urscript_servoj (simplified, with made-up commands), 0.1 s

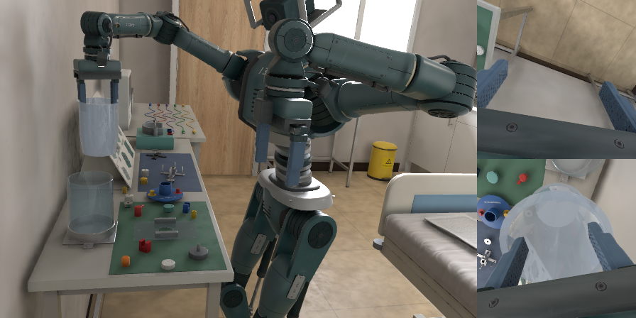R joints 117 16 -112 69 -60 88 -61, 536 -88 319, -1 0 -100, 95 31 -1, 73. L joints 49 110 -32 115 -70 101 -166, 278 472 328, 1 1 -100, -1 100 1, 110. Torso joints 473. Base. Camera 591 1067 544, -36 -88 -30, -93 35 8
right: servoj([2.0497, 0.2805, -1.9509, 1.2116, -1.0559, 1.5348, -1.0587])
right: rq_move(87)
left: servoj([0.8524, 1.9219, -0.5554, 2.0122, -1.2262, 1.7554, -2.8910])
left: rq_move(0)
set_torso([0.473])
set_base([0.000, 0.000, 0.0000])

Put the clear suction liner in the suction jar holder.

right: servoj([2.0353, 0.0980, -1.9372, 0.9822, -1.0123, 1.5906, -0.9309])
right: rq_move(79)
left: servoj([0.8523, 1.9215, -0.5540, 2.0113, -1.2257, 1.7566, -2.8910])
